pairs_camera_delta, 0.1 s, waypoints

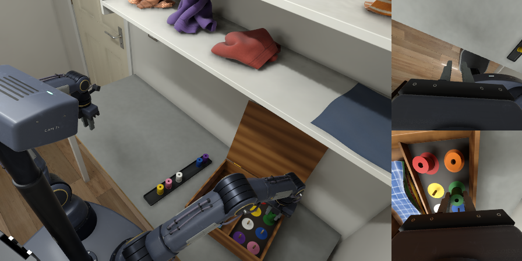R 318 348 1044, -10 70 71, 80 47 -36, 29. L -460 -22 1083, -10 70 70, 87 40 -28, 23. Base. Camera 1835, 10 -70 -70

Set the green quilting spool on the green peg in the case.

R: position x=-1 y=+7 z=+7 rotation rx=+0.1 ry=-0.5 rz=-0.6 grip=-5 | L: position x=+0 y=+0 z=+0 | base forward=+0 left=+0 turn_left=+0.1
